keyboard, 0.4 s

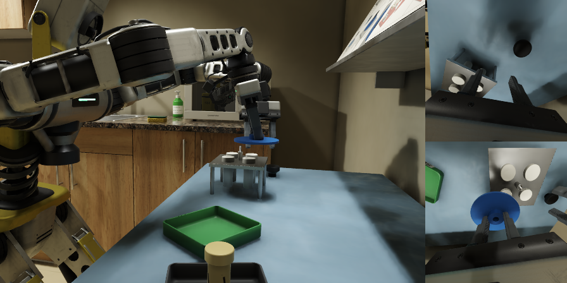R 105 86 734, 26 97 -1, 2 0 100, 31. L 137 136 891, 2 96 -28, 99 1 10, 58. Base. Camera 1062, 0 15 99, 100 -2 0

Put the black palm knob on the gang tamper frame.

R> a28 f7 w53 q4 x10 L> d26 f11 w26 i10 q2 j1
